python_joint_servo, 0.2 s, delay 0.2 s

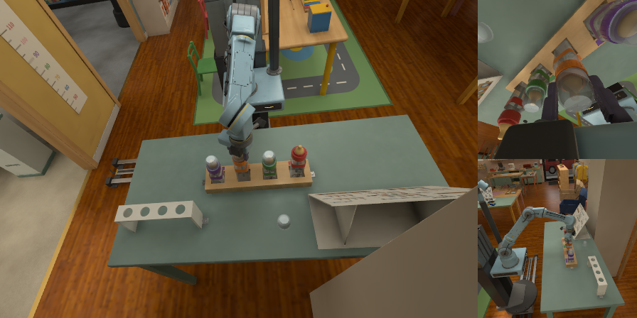R joints -13 38 -21 74 -11 83 -1, 651 17 178, 0 -1 -100, -51 -86 1, 44. Torso joints 498. Base. Camera 1086 76 806, -56 -10 -82, 2 99 -13
arm.servo_j([-0.233, 0.670, -0.358, 1.286, -0.193, 1.455, -0.018])
arm.gripper.move(0.044)
torso.move(0.498)
base.move(0.000, 0.000, 0.000)

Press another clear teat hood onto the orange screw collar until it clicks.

arm.servo_j([-0.232, 0.669, -0.358, 1.293, -0.190, 1.448, -0.018])
arm.gripper.move(0.055)
